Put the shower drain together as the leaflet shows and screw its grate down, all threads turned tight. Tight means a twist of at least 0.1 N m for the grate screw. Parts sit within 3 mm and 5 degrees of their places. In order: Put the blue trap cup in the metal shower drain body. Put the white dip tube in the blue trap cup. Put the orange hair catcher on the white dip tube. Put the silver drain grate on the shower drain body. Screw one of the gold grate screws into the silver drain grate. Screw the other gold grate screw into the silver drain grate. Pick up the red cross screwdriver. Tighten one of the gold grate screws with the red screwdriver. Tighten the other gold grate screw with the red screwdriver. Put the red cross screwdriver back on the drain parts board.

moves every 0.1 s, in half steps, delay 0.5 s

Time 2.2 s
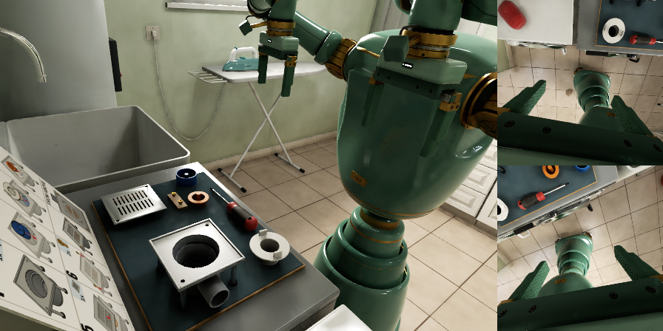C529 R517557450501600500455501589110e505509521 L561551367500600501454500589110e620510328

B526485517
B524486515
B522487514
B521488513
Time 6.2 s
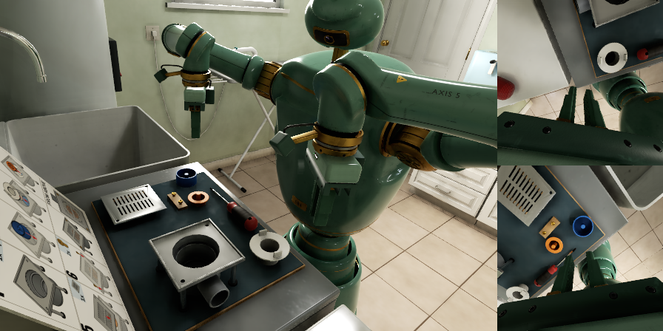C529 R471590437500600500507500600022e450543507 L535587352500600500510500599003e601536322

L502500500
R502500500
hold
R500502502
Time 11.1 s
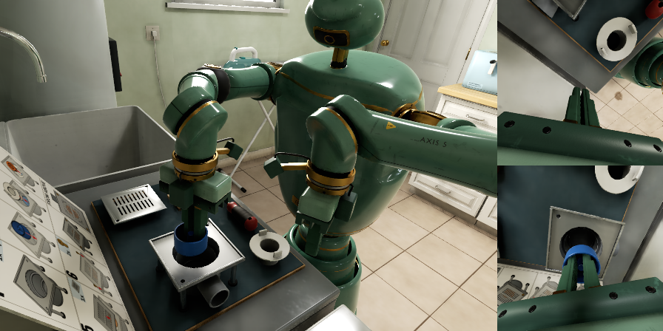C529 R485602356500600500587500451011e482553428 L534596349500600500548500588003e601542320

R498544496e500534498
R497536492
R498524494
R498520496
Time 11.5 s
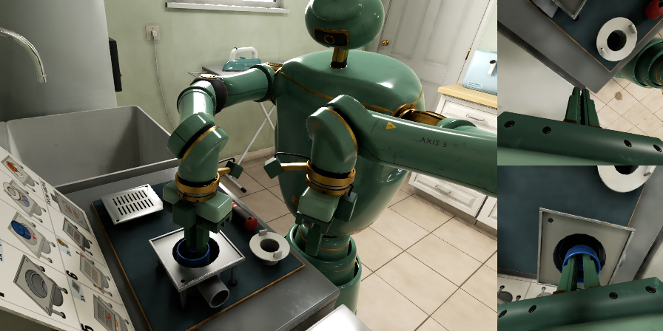C529 R486611356500600500587500450012e481559429 L534596349500600499548500588003e601542320

hold
hold
hold
R500510498
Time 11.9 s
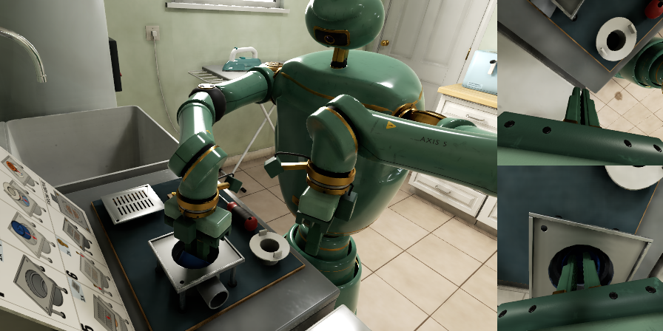C529 R486617357500600500587500450011e481563429 L534596349500600499548501588003e601542320

R502500502
R502486504
R504472504
R502462504
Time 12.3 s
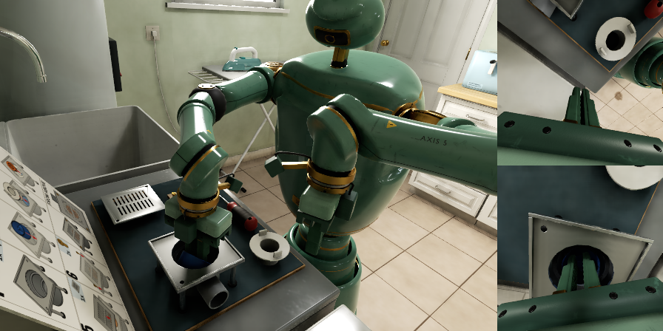C529 R486617357500600499587500451011e481563429 L534596349500600499548501588003e601542320

R500458502
R500446500500502500500
R500434504
R496434524
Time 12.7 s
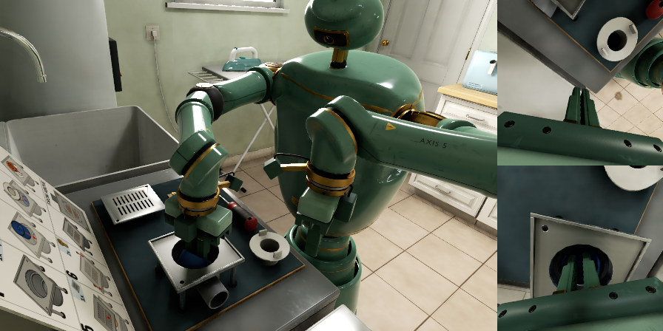C529 R486615357500600500587500451011e480561429 L534596349500600500548500588003e601542320

R490446549
R480470576
R476492594
R474502602e425512583
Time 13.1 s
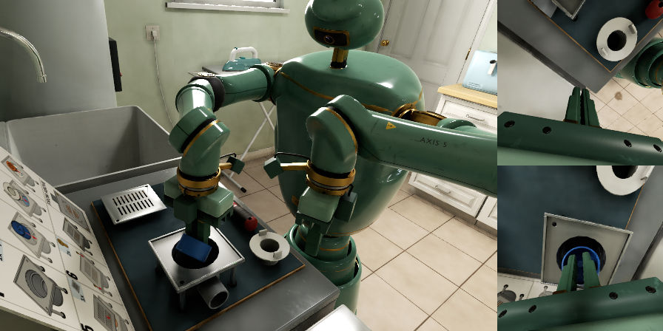C529 R486603357500600500587500450011e480554430 L534596349500600500548500588003e601542320

R474504602e435514584
R476514596e447516581
R481526584e458522572
R488548553e474536546
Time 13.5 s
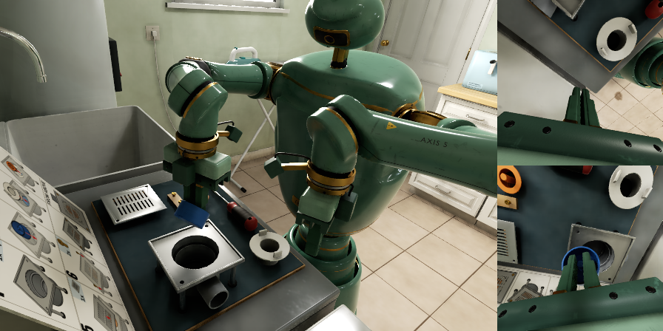C529 R482596371499600499587500450011e466550443 L534596349500600500548500588003e601542320

R494568523
R499570506
R502556502
R502532502
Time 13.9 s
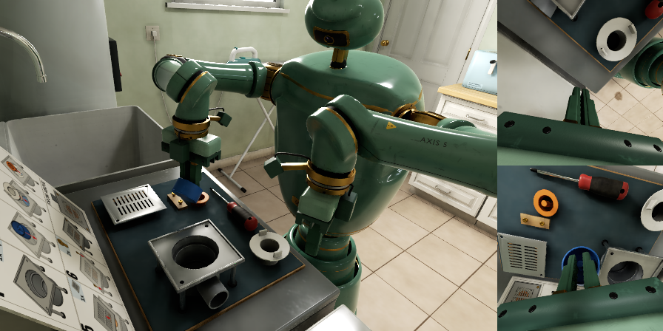C529 R477599391500600499587500450011e454554460 L534596349500600500548500588003e601542320

hold
hold
hold
R500514500
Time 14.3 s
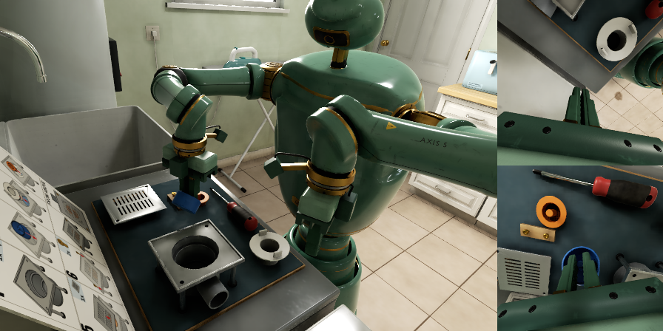C529 R476612394500600500587500450011e452563463 L534596349500600500548500588003e601542320

R500526500
R500526500
R500518500
R498510494
R495506488
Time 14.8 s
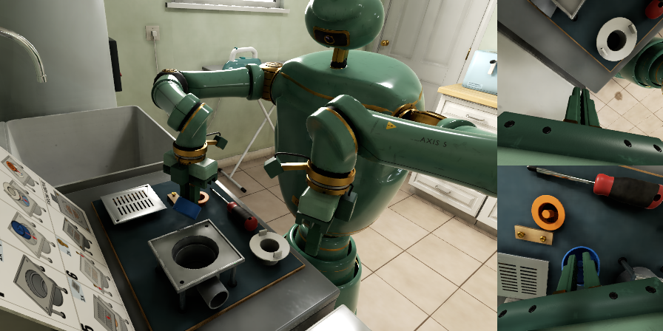C529 R476614394500600500587500450011e452565463 L534596349500600500548500588003e601542320

R493508485
R491510485
R491512487500500500500
R493514489
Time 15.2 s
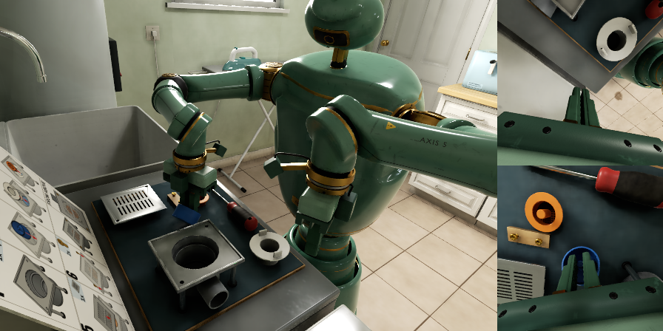C529 R476619394500600500587500450011e453567463 L534596349500600500548500588003e601542320

R493516489
R493516491
R496512494
hold
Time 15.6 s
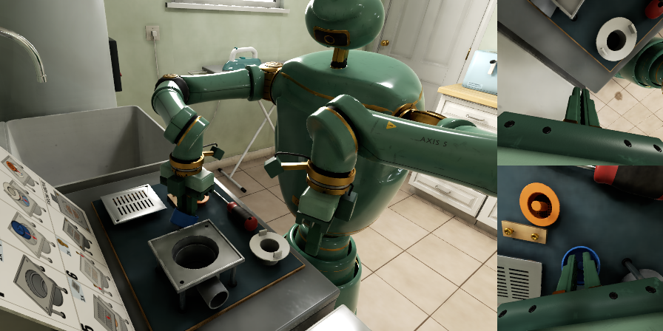C529 R474620391500600500587500450012e454567460 L534596349500600500548500588003e601542320

hold
hold
R498502494500500500510
R495500490500500500505
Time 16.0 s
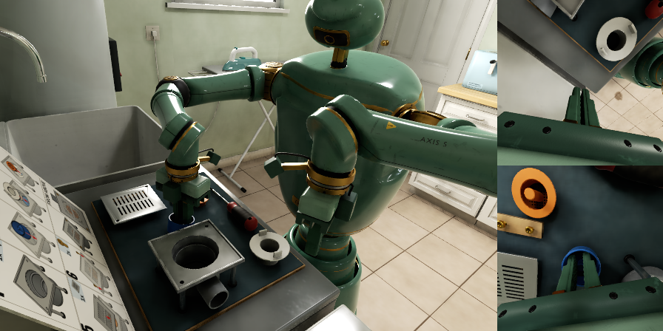C529 R473622389500600500587500450012e454568459 L534596349500600500548500588003e601542320

R495496490
R495492492
R498494494
hold
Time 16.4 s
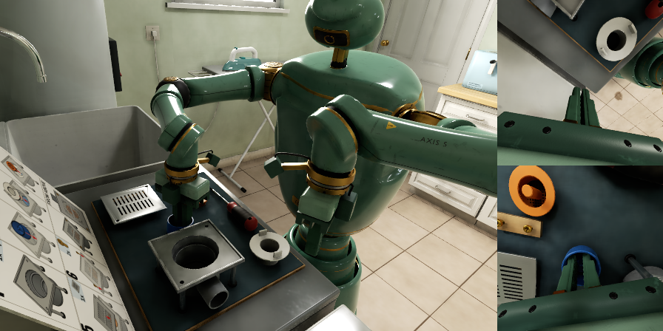C529 R473622389500600500587500450013e455568459 L534596349500600500548500588003e601542320

hold
R500500502498500500491
hold
R500498502500500500500
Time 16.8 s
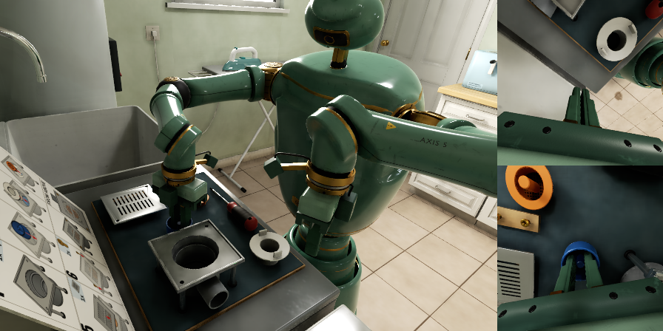C529 R472622386500600500587500450016e455567457 L534596349500600500548500588003e601542320

hold
hold
hold
hold
